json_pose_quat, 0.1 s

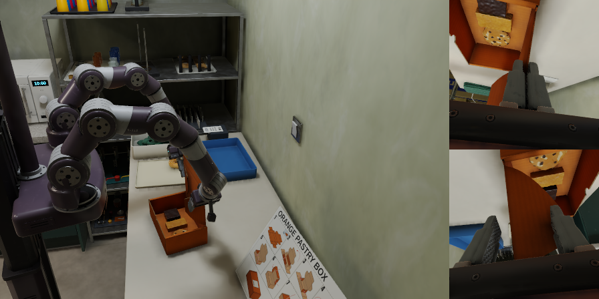R 464 -115 987, 0 59 -81, -100 0 0, 67. L 479 110 986, -1 -59 -81, 100 0 -1, 7. Base. Camera 98 -1112 1803, 37 80 -48, 91 -41 2
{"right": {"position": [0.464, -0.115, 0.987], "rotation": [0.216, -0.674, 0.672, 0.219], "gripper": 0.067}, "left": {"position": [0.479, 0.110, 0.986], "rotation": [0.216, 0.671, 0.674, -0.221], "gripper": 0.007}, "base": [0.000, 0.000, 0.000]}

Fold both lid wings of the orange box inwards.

{"right": {"position": [0.470, -0.113, 0.987], "rotation": [0.218, -0.672, 0.672, 0.221], "gripper": 0.045}, "left": {"position": [0.479, 0.109, 0.986], "rotation": [0.217, 0.670, 0.675, -0.221], "gripper": 0.000}}
